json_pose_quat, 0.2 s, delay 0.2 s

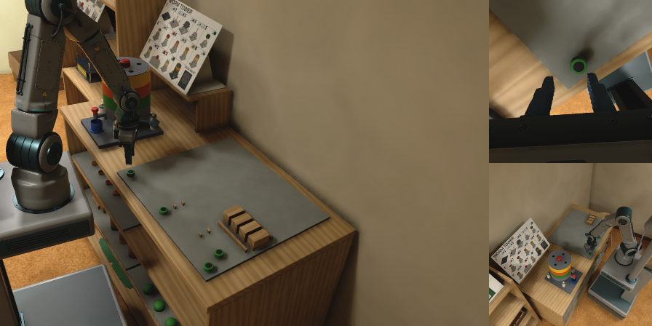R 347 115 82, 0 0 -100, -43 -90 0, 42. Camera 21 -1099 942, 45 69 -57, 87 -48 11
{"arm": {"position": [0.347, 0.115, 0.082], "rotation": [0.001, -0.976, 0.219, -0.002], "gripper": 0.042}}

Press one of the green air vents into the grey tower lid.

{"arm": {"position": [0.347, 0.113, 0.058], "rotation": [0.002, -0.977, 0.213, -0.002]}}
